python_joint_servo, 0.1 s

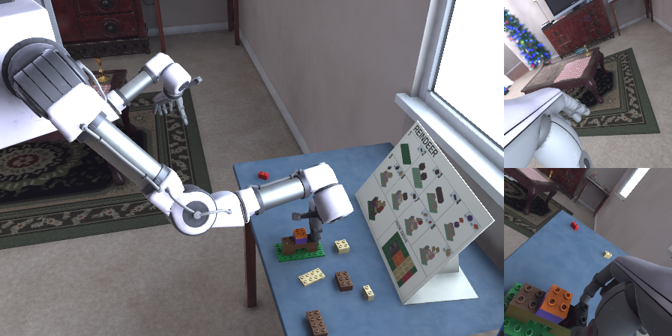R joints 24 29 64 63 -75 -69, 539 -423 807, 3 4 -100, 62 78 5, 20, tips 15 20 124, 22 64 126, 5 45 63, -12 43 56, -28 40 51. L joints 18 -1 96 140 104 -98, 520 273 865, 13 1 -99, 4 -100 0, 96, tips 15 12 123, 26 -105 124, 5 -106 125, -16 -106 122, -40 -102 103. Torso joints 493. Base. Camera -128 -1023 1664, 49 64 -59, 79 -62 -2
right.servo_j([0.425, 0.514, 1.115, 1.103, -1.306, -1.201])
right.gripper.move(0.020)
right.move_thumb(0.015, 0.020, 0.124)
right.move_index(0.022, 0.064, 0.126)
right.move_middle(0.005, 0.045, 0.063)
right.move_ring(-0.012, 0.043, 0.056)
right.move_little(-0.028, 0.040, 0.051)
left.servo_j([0.311, -0.021, 1.669, 2.445, 1.819, -1.715])
left.gripper.move(0.096)
left.move_thumb(0.015, 0.012, 0.123)
left.move_index(0.026, -0.105, 0.124)
left.move_middle(0.005, -0.106, 0.125)
left.move_ring(-0.016, -0.106, 0.122)
left.move_little(-0.040, -0.102, 0.103)
torso.move(0.493)
base.move(0.000, 0.000, 0.000)

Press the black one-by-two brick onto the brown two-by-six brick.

right.servo_j([0.416, 0.529, 1.158, 1.111, -1.323, -1.170])
right.gripper.move(0.021)
right.move_thumb(0.015, 0.018, 0.124)
right.move_index(0.022, 0.066, 0.126)
right.move_middle(0.005, 0.044, 0.063)
right.move_little(-0.028, 0.041, 0.051)
left.servo_j([0.312, -0.021, 1.668, 2.445, 1.819, -1.714])
